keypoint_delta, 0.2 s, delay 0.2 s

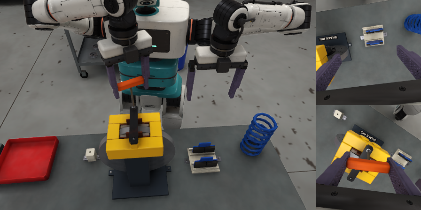R -81 436 479, 0 100 0, 89 0 45, 83. L 168 480 498, 0 100 0, 100 0 8, 128. Base. Camera 1641, 0 73 69, 100 0 0

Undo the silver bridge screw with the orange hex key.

R500495500500500532500500468 L500500500 B500500500
